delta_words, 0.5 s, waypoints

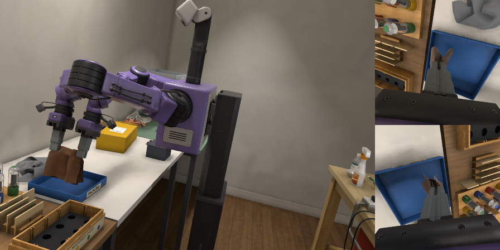R -319 396 1018, -11 95 -29, -21 -31 -93, 4. L -425 395 1044, -4 95 -31, 21 31 93, 4. Base. Camera 554, 4 22 98, 99 -17 0

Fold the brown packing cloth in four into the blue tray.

R right 1 down 15 near 2 tipnear 2 open 1 L right 2 down 15 near 1 tipnear 1 cw 1 open 1 B500500500
